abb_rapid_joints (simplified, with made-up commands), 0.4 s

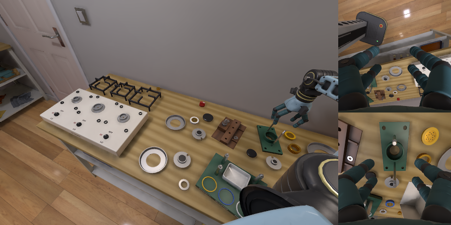R joints 84 101 -102 64 -81 75 -87, 262 -715 155, 0 0 -100, -66 -75 0, 66, tips 19 -41 131, 19 41 131, -19 41 131, -19 -41 131. L joints 117 70 -76 129 -56 113 87, 303 239 427, 0 0 -100, 94 33 0, 49, tips 19 33 131, 19 -33 131, -19 -33 131, -19 33 131. Torso joints 792. Base. Head -29 46. Camera 123 -40 669, 61 -33 -72, -48 -88 0
T_ROB_R: MoveAbsJ [83.8,100.8,-101.5,64.1,-81.1,74.6,-86.8], v10, fine, tool0;
T_ROB_R: g_MoveTo 65.7;
T_ROB_R: Set_thumb [18.6,-41.1,131.0];
T_ROB_R: Set_index [18.6,40.9,131.2];
T_ROB_R: Set_middle [-18.6,40.8,131.2];
T_ROB_R: Set_ring [-18.6,-41.1,131.2];
T_ROB_L: MoveAbsJ [116.7,70.1,-76.1,129.3,-56.3,112.7,86.6], v10, fine, tool0;
T_ROB_L: g_MoveTo 49.3;
T_ROB_L: Set_thumb [18.5,32.6,131.4];
T_ROB_L: Set_index [18.6,-32.9,131.1];
T_ROB_L: Set_middle [-18.6,-32.8,131.1];
T_ROB_L: Set_ring [-18.6,32.8,131.0];
Set_torso [792.3];
Set_base [0.0,0.0,0.0];
Set_head [-28.6,45.8];

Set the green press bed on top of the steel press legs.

T_ROB_R: MoveAbsJ [83.0,99.5,-103.7,62.6,-79.3,72.1,-87.5], v30, fine, tool0;
T_ROB_R: g_MoveTo 66.0;
T_ROB_R: Set_thumb [18.6,-40.9,130.8];
T_ROB_R: Set_middle [-18.6,41.2,131.2];
T_ROB_R: Set_ring [-18.6,-41.6,131.0];
T_ROB_L: MoveAbsJ [116.7,70.0,-76.2,129.2,-56.3,112.7,86.6], v10, fine, tool0;
T_ROB_L: g_MoveTo 49.8;
T_ROB_L: Set_thumb [18.5,32.7,131.4];
T_ROB_L: Set_index [18.6,-32.6,131.1];
T_ROB_L: Set_middle [-18.6,-33.0,131.1];
T_ROB_L: Set_ring [-18.6,32.7,131.3];
Set_base [-0.2,0.0,0.0];
Set_head [-28.5,45.8];
